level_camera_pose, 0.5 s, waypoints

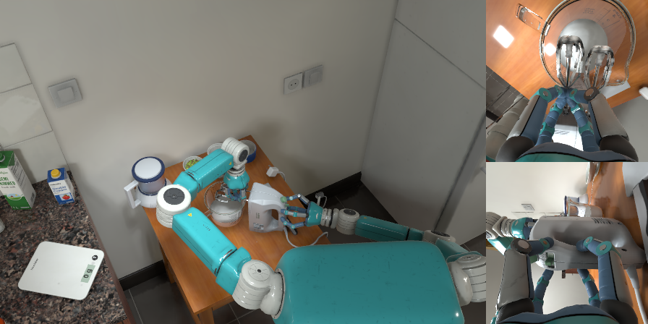R 99 1448 1045, -97 -3 24, -19 72 -67, 54, tips 0 -35 122, 27 0 122, 0 33 122, -41 0 123. L -63 1400 1066, 0 100 -8, -54 7 84, 0, tips 0 6 121, 7 0 122, 0 -7 122, -6 0 122. Base. Camera 1561, -2 75 66, 100 3 0
R525862511403497524481572433054t500500500i500500500m500500500r500500500 L484850516500600492446507584000t500500500i500500500m500500500r500500500 B500500500

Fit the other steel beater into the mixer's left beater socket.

R524862511403498524481572433040t500531486i459500471m503457474r546500477 L486850516501600492446507584000t500476480i465500464m500536464r537500462
